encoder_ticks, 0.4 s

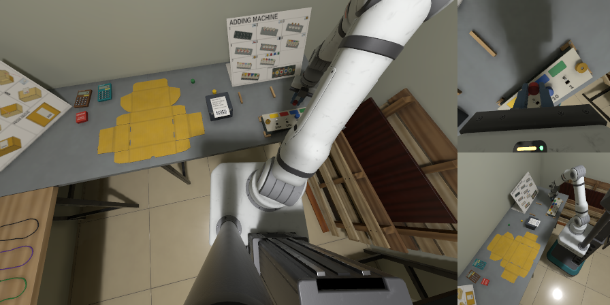R joints 24 27 119 1 35 0, 473 -184 94, 0 1 -100, -43 -90 -1, 21. Torso joints 491. Base. Camera -21 149 696, 36 -1 -93, -1 -100 0
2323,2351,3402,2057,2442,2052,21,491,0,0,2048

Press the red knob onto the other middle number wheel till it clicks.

2311,2314,3513,2055,2373,2053,0,490,0,0,2048
